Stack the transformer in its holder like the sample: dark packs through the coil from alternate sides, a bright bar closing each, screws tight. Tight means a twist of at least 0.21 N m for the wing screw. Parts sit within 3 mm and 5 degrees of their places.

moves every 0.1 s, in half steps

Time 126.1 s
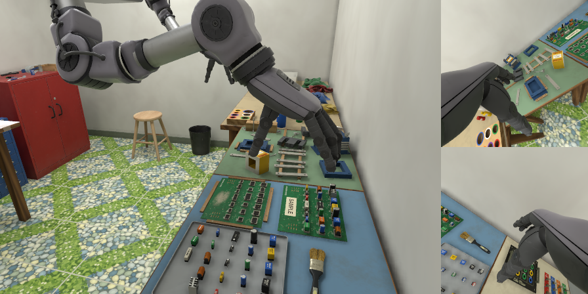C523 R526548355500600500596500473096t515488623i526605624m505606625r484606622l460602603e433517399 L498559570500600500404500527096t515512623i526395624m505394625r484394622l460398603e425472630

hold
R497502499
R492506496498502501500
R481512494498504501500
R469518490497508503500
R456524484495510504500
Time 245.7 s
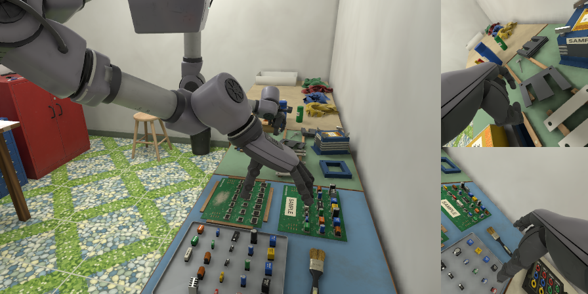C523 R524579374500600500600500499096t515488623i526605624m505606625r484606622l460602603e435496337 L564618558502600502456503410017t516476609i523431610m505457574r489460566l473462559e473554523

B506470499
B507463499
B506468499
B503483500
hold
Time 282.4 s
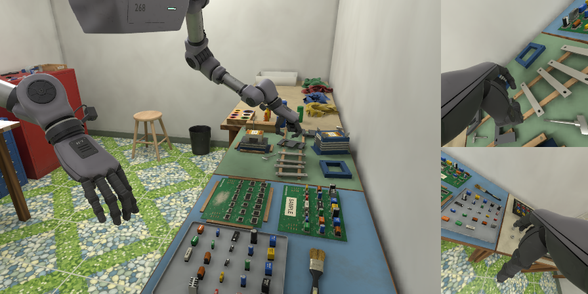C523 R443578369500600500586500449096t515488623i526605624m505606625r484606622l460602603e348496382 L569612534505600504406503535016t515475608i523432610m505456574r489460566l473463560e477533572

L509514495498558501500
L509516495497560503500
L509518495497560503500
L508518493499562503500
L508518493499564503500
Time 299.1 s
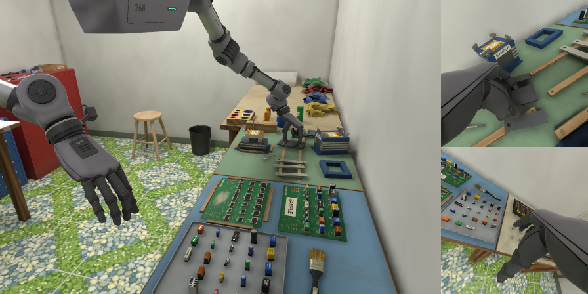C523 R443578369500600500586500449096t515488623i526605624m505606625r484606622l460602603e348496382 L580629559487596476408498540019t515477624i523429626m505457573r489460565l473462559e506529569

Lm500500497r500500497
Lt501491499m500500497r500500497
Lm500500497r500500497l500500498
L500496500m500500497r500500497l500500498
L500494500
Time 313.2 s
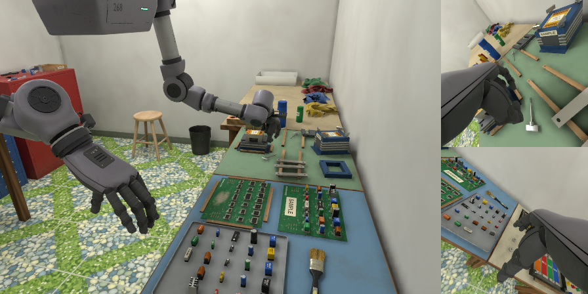C523 R453578360500600500596500472096t515488623i526605624m505606625r484606622l460602603e357496348 L553616533502600502456503410013t516473608i523433608m505456573r489460565l473462559e460554516

Li500498501m500500501 B501500500
Lt500501500 B509496500
B521491500
B531486501
B531486501
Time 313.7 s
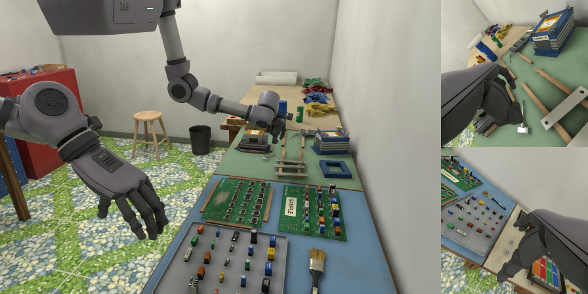C523 R458578356500600500596500472096t515488623i526605624m505606625r484606622l460602603e364496343 L558616529502600502456503410016t516475608i523432610m505456574r489460566l473462559e467554511

B521491501
hold
hold
hold
hold
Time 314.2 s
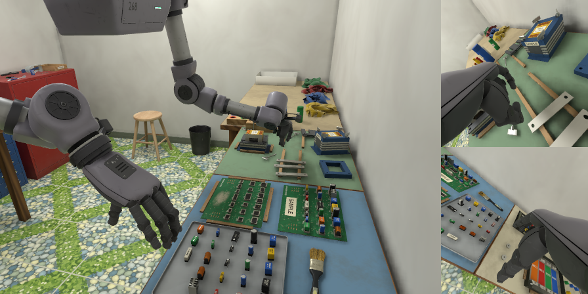C523 R464578351500600500596500473096t515488623i526605624m505606625r484606622l460602603e369496339 L564616525501600502456503410016t516475608i523432610m505456574r489460566l473462559e471554507

hold
hold
L502498493500494500500
L505498485500488500500
L506506476500482500500
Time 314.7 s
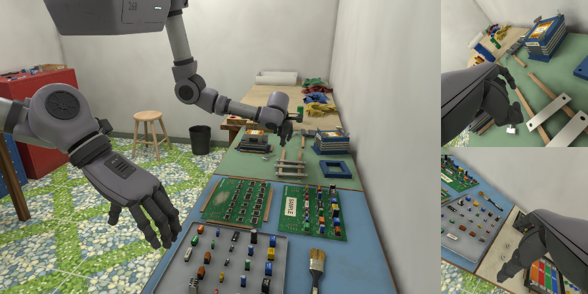C523 R464578351500600500596500473096t515488623i526605624m505606625r484606622l460602603e369496339 L564615523502600503460503408016t516475608i523432610m505456574r489460566l473462559e473554506

L507516472500474500500
L510522469500468500500
L510526464500466500500
L511526466502468499500
L507526474500474500500
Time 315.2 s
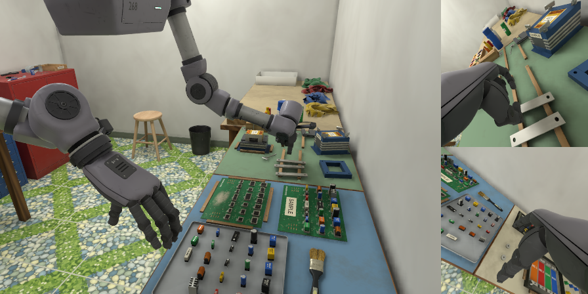C523 R464578351500600500596500473096t515488623i526605624m505606625r484606622l460602603e369496339 L567621514501600503487503401016t516475608i523432610m505456574r489460566l473462559e485551495

L505524483500482500500
L502518489500492500500
L500510494500496500500
hold
hold
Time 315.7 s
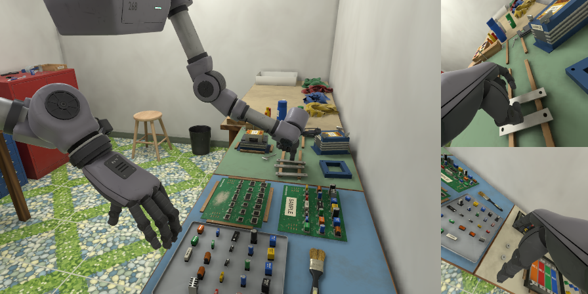C523 R464578351500600500596500473096t515488623i526605624m505606625r484606622l460602603e369496339 L567625511501600503497503400016t516475608i523432610m505456574r489460566l473462559e490549492

hold
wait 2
L500516500
L500530500
L502530499
L502524499
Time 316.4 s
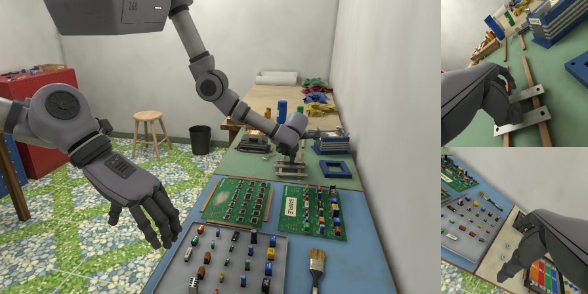C523 R464578351500600500596500473096t515488623i526605624m505606625r484606622l460602603e369496339 L567629512501600503497503400016t516475608i523432610m505456574r489460566l473462559e493548491

L500514500
hold
Lt501501501
hold
Lt501499501i500502500
L494508500t501495501i500505500
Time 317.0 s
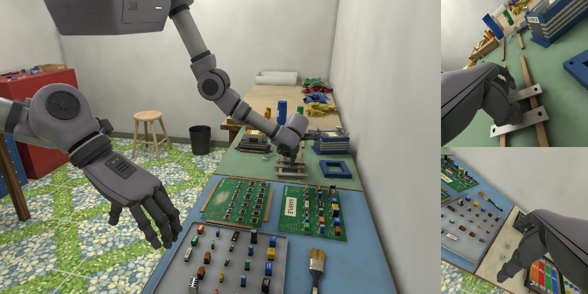C523 R464578351500600500596500473096t515488623i526605624m505606625r484606622l460602603e369496339 L568631512501600503497503400016t515475608i523432609m505456574r489460566l473462559e493547491

L491508499
Li500505500
L492508501t500498500i499505500
Li500505500
L492506501t500498500i500505500
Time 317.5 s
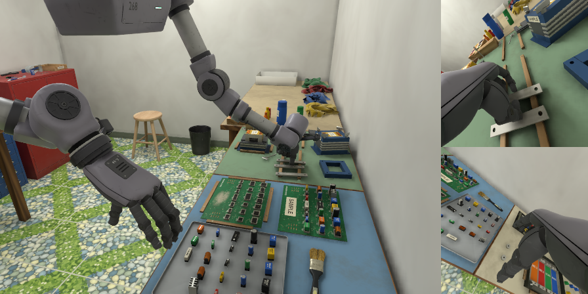C523 R464578351500600500596500473096t515488623i526605624m505606625r484606622l460602603e369496339 L568631512501600502497502400008t516471608i522440610m505456574r489460566l473462559e493547491

Lt500497500i500501500
Lt500499499i500501499
Lt500497499i500504498m500500498r500500498l500500499
Lm500500497r500500497l500500498
L496502499t500496499i499505498m500500497l500500497
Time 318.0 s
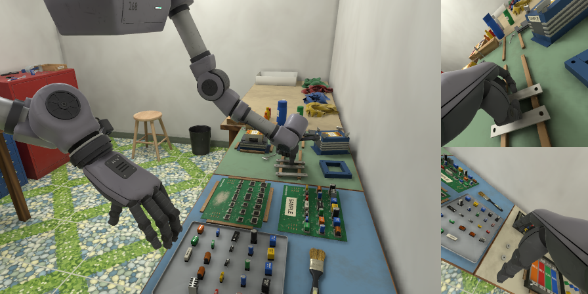C523 R464578351500600500596500473096t515488623i526605624m505606625r484606622l460602603e369496339 L567631512501600503497503400006t516470608i522441609m505456572r489460564l473462558e493548491

L496490499m500500497r500500497
L492476501t501494498i500506497m500500497l500500498
L480464514502502499500t501493498i500506497m500500497r500500497l500499498
L462458529504502499500
L439462544508500499500t501492497i499508497m500500497r500499498l500499498
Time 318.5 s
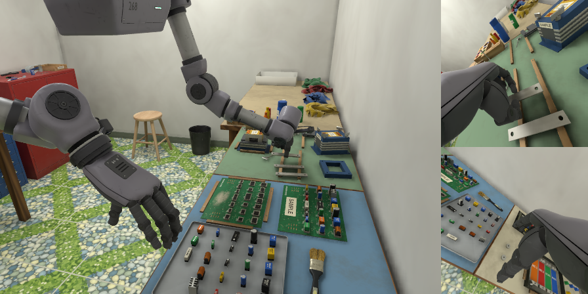C523 R464578351500600500596500473096t515488623i526605624m505606625r484606622l460602603e369496339 L561623516502600505496505400006t515470609i522442610m505456568r489460560l473462555e483551495

L426466553510498498500t501491496i499509496m500500497r500499498l500499498
L421474557509498497500
L419476559509500497500t501490496m500500497r500499498l500499498
L417480558510500498500
L416484561512500498500
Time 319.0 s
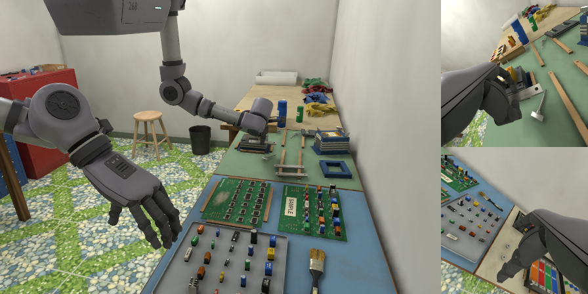C523 R464578351500600500596500473096t515488623i526605624m505606625r484606622l460602603e369496339 L541617531504599513497513401005t515470609i522442610m505456564r488458557l472460552e459554507

L418490560511498496500t502490496m500499499r500499498l500499499
L421496557509498497500
L432510548508500499500
L448522538506500500500
L474526527
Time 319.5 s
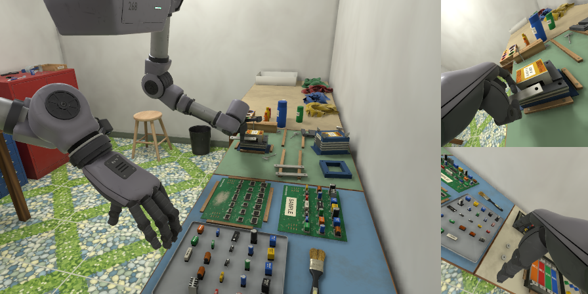C523 R464578351500600500596500473096t515488623i526605624m505606625r484606622l460602603e369496339 L521618546506597521498522402006t515470609i522442610m505455563r488457556l472459551e441551518

L493522515
L503512508
hold
L500500500
hold
hold
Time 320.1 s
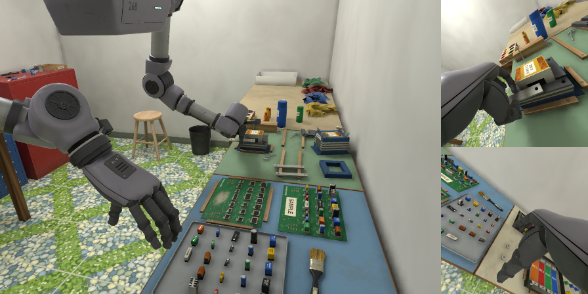C523 R464578351500600500596500473096t515488623i526605624m505606625r484606622l460602603e369496339 L521621548506597521498522402006t515470609i522442610m505455563r488457556l472459551e441551520

L501500502499506498500
L502500506497512499500
L498504507496510499500
L499506504497508499500
L501504502
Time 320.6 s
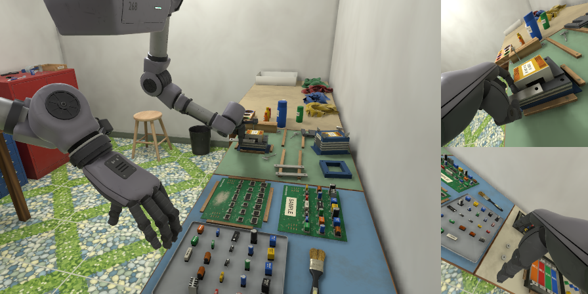C523 R464578351500600500596500473096t515488623i526605624m505606625r484606622l460602603e369496339 L521622549509598519491520402006t515470609i522442610m505455563r488457556l472459551e439549522

L500502500500502500500
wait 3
Lt501492497i499507496
Lt501497499i500503499
Lt500501500i500499500
hold
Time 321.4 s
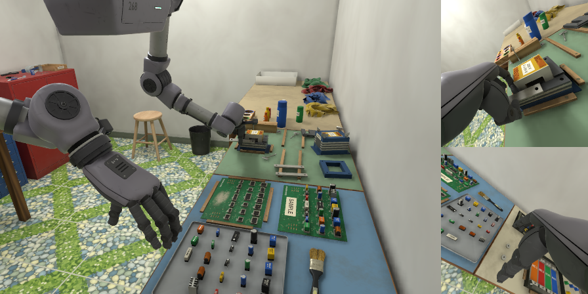C523 R464578351500600500596500473096t515488623i526605624m505606625r484606622l460602603e369496339 L521622549509598519490520402006t515470609i522442611m505455563r488457556l472459551e439549522

Lt500502500i500498500
Lt500503500i500495500m500501503r500501503l500501502
Lt500506500i501493499m500501507r500501505l501502505
Lt500504500m500502507r500501505l501502506
Lt500501500m500500506r500501506l500502505
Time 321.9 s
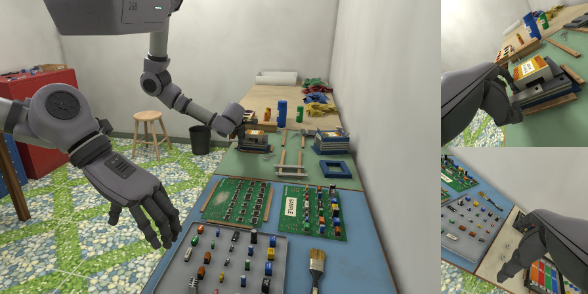C523 R464578351500600500596500473096t515488623i526605624m505606625r484606622l460602603e369496339 L521622549509598519490520402014t515475609i523435610m505457569r488458560l473461556e439549522

Lm500500505r500501505l500501503
Li500499500r500501504l500501502
L500492500
L500484500r500501501l500500501
L501484502r500500501
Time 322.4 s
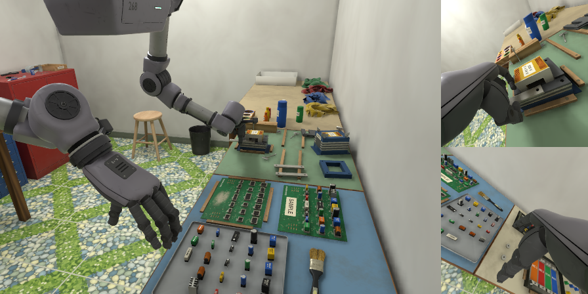C523 R464578351500600500596500473096t515488623i526605624m505606625r484606622l460602603e369496339 L521620549509598519490520402014t515474609i523433610m505457574r489460565l473463559e438549522

L501488502
hold
hold
hold
L492500501497496497500t500497500i499503500
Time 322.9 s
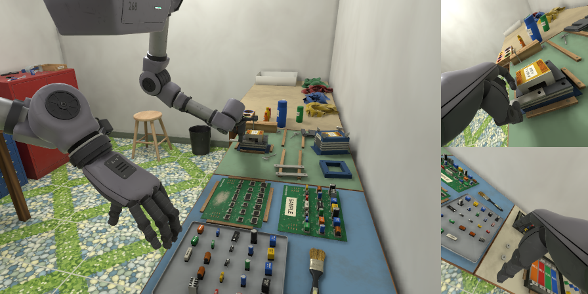C523 R464578351500600500596500473096t515488623i526605624m505606625r484606622l460602603e369496339 L521619549509598519490520402014t515474609i523433610m505457574r489460566l473462559e438549523

L481502505493490494500t500495500i499505500
L467504510488484490500
L459504511484480487500i499505500
L453504511483476483500t500498500i499505500
L449506512481474483500i499505500
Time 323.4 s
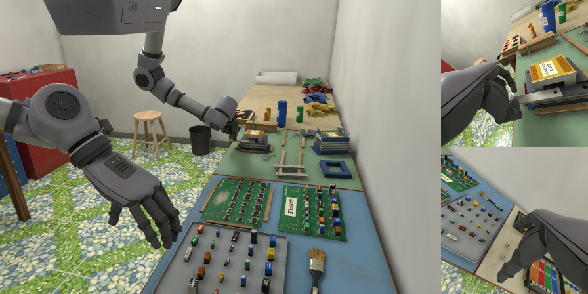C523 R464578351500600500596500473096t515488623i526605624m505606625r484606622l460602603e369496339 L514619551516598511505510401006t515469609i522439610m505457574r489460566l473462559e430545529

L452506513482476485500t500497500i499505500
L459506511484480487500t500497500i499505500
L474516505490486489500t500496500i499505500
L492526501t500496500i499505500
L514522497497498499500t500496500
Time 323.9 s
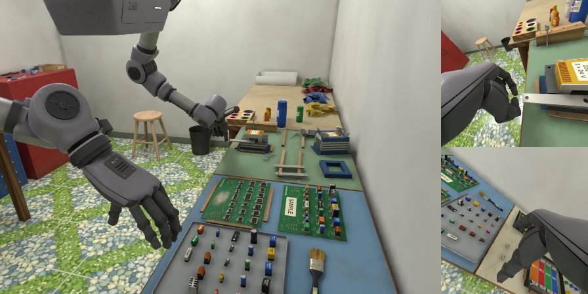C523 R464578351500600500596500473096t515488623i526605624m505606625r484606622l460602603e369496339 L504623553527596501523495403000t515464609i521448610m505457574r489460566l473462559e424540533

L529512492t500495499
L535504491500500500500t500495499
L537500491t500495499
L537500491t501499499i500502498
L535500491t501498499i500504498m500500498r500500498l500500498
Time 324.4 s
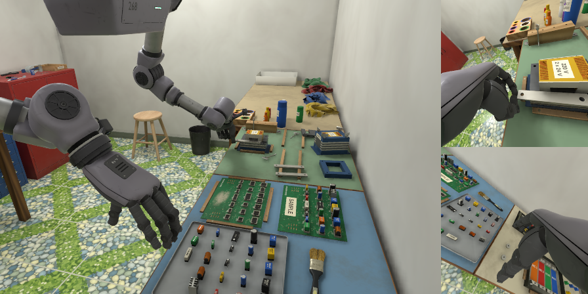C523 R464578351500600500596500473096t515488623i526605624m505606625r484606622l460602603e369496339 L512625551527596501524494403000t515460609i521449610m505457574r489460566l473462559e432544530

L527500492m500500497r500500497
L519498495t501498499m500500497r500500497l500500497
Lm500500497r500500497
Ll500499498
L500500500m500500498r500499498
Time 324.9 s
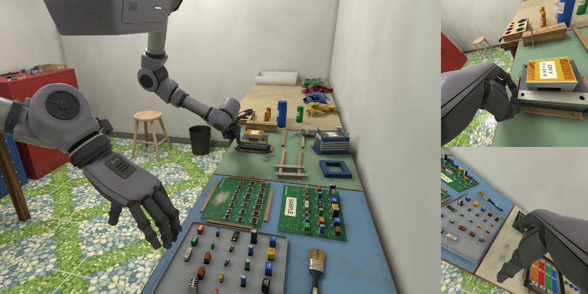C523 R464578351500600500596500473096t515488623i526605624m505606625r484606622l460602603e369496339 L517625549527596501524494403000t515460609i521451610m505457569r489459561l473462556e435546529

Ll500499499
L498498501
L491490503
L482480504
L484476504i500502498
L492478501
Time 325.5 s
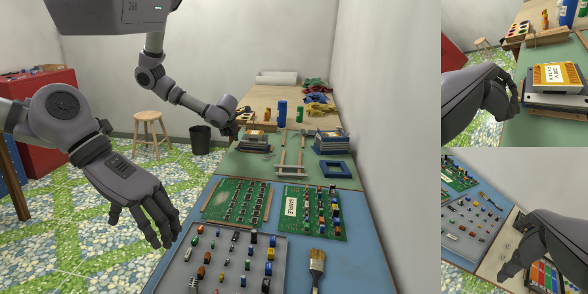C523 R464578351500600500596500473096t515488623i526605624m505606625r484606622l460602603e369496339 L515621550527596501524494403000t515460609i521451610m505457568r488459561l473461555e432544531

L498486501
L500496500t500498499i500501499
hold
Lt500499499
hold
Lt500502502i500497505
Lt499516513i501478516m500500502r500500501
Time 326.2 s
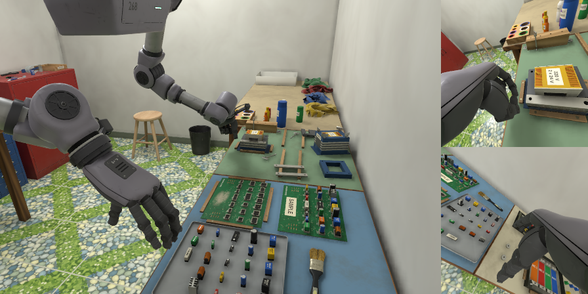C523 R464578351500600500596500473096t515488623i526605624m505606625r484606622l460602603e369496339 L515619550527596501524494403000t515461608i521449610m505457568r488459561l473461555e431544532

Lt499537517i503457517m500500504r500501502l500501501
Lt500542513i504452509m500500505r500501504l500501503
Lt502535503i503469500m500500504r500501504l500501504
hold
Lt501509498i501495499
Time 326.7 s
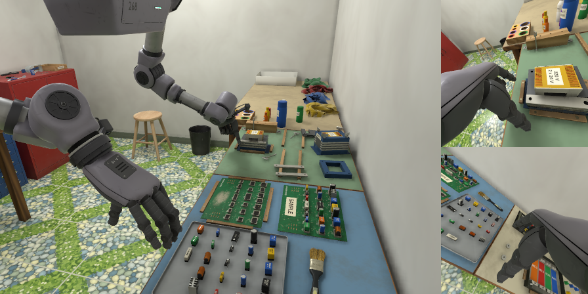C523 R464578351500600500596500473096t515488623i526605624m505606625r484606622l460602603e369496339 L515619550527596501524494403066t515508624i526397625m505457574r489460565l473462559e431544532

Lr500500501
L500498500t500498501i500502501
L504484505501502502500t500493501i500505500
L510472509501508504500t499489501i499508500
L518466521500518506500t499489500i499509500
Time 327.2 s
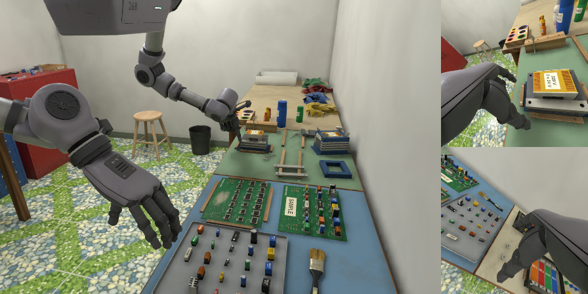C523 R464578351500600500596500473096t515488623i526605624m505606625r484606622l460602603e369496339 L516616551526597501521495402060t515505624i525403626m505457574r489460566l473462559e431543534

L528466530500526511500t500489500i499510500
L538468539499536515500t500489500i499510500
L544474544501544519500t500489500i499511500
L547478547503550520500t500489500i499511500
L547484547506550521500t500490500i499511500
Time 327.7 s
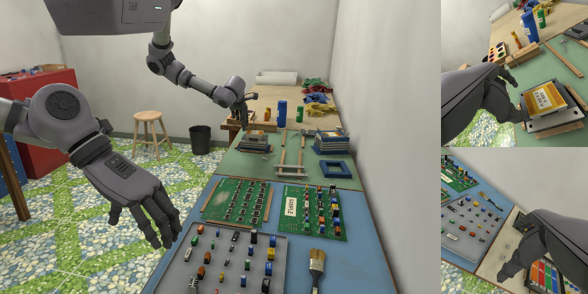C523 R464578351500600500596500473096t515488623i526605624m505606625r484606622l460602603e369496339 L526608562508600495481496402032t515486624i523421626m505457574r489460566l473462559e439535552

L549488548508552521500t500497500i500503500m500500499r500500499
L549490546508554521500t500503500i500501500m500499500r500500499
L546494545509552520500t500502500i500502500r500501500
L546500545513552517500t500497500m500500501r500500501
L545504541514548514500
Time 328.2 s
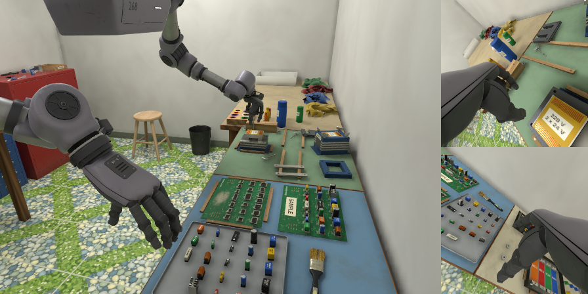C523 R464578351500600500596500473096t515488623i526605624m505606625r484606622l460602603e369496339 L539607575489599506437497423028t515484625i523426626m505456574r489460566l473462559e451528562

L540510539513542512500t500495499i499505499m500500499r500499500
L533522531510534509500t500499500i500501500m500500499
L523530523508524505500t500499500i500499500
L514530514505514502500m500500501
L507524506503506501500
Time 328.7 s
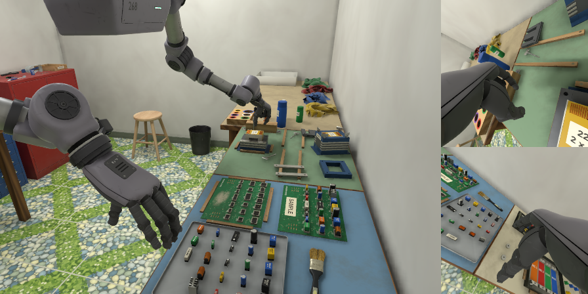C523 R464578351500600500596500473096t515488623i526605624m505606625r484606622l460602603e369496339 L546613582485598516420498440025t515481624i523426626m505456574r489460566l473462559e458532559

L501514502
hold
L500500500
hold
B500501499
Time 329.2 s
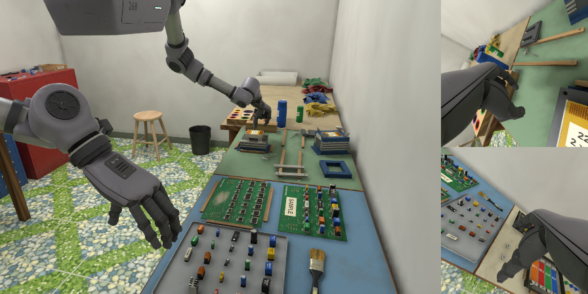C523 R464578351500600500596500473096t515488623i526605624m505606625r484606622l460602603e369496339 L546614582485597516420498440025t515481624i523426626m505456575r489460566l473462559e458534557

B503508492
B509520479
B515534464
L507496506 B519544454
B522550447
